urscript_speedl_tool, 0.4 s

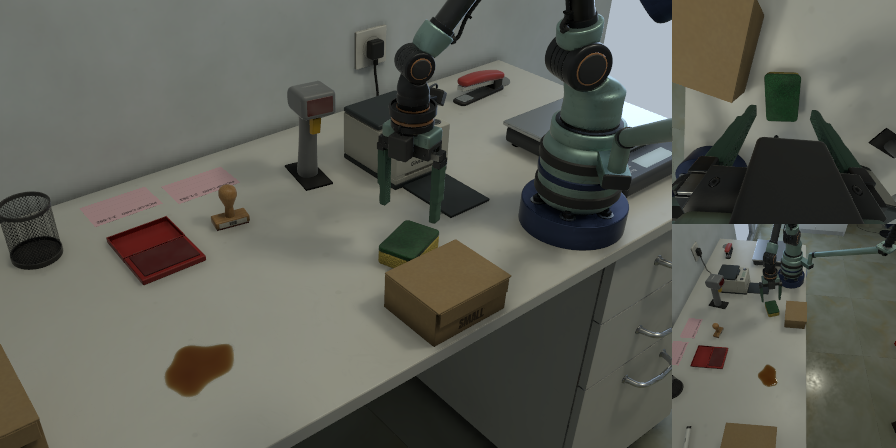R 105 628 994, 1 100 0, -80 1 60, 80. Camera 721, -1 55 83, 100 1 0

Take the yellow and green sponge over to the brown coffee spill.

speedl(in_tool([0.002, -0.005, 0.036, 0.00, 0.00, -0.09]), a=5)
rq_move(0)
